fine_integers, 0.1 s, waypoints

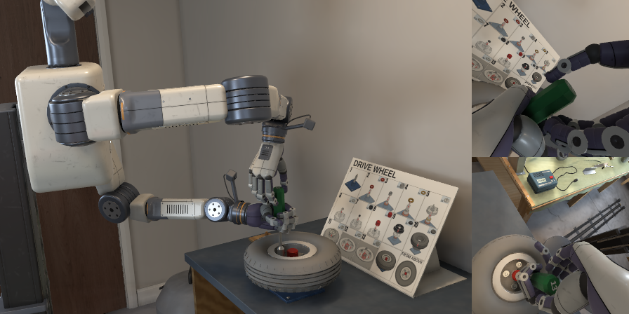R 541 -61 1106, 28 20 -94, -76 -55 -34, 39, tips 15 20 125, 21 74 125, 3 74 125, -12 74 122, -27 77 109. L 557 -116 1052, 23 -97 -4, -97 -23 6, 10, tips 15 -7 124, 19 -31 82, 6 -33 82, -9 -31 79, -19 -32 72. Base. Camera 85 -1429 1562, 24 94 -24, 96 -26 -6
54145,-6101,110620,-25128,12793,-2253,3931,1487,1979,12460,2117,7430,12527,343,7390,12543,-1227,7406,12152,-2742,7692,10878,55665,-11585,105230,14313,-10602,13158,1039,1509,-693,12393,1904,-3139,8243,602,-3325,8226,-898,-3066,7854,-1868,-3217,7176,0,0,0

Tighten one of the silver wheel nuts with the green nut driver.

54178,-6036,110692,-26534,9306,-1703,3929,1489,1989,12461,2114,7492,12570,346,7453,12541,-1224,7336,12149,-2699,7646,10922,55645,-11640,105291,14247,-10692,13164,1104,1511,-684,12392,1898,-3133,8249,603,-3299,8256,-907,-3094,7868,-1768,-3380,7277,-67,-17,1
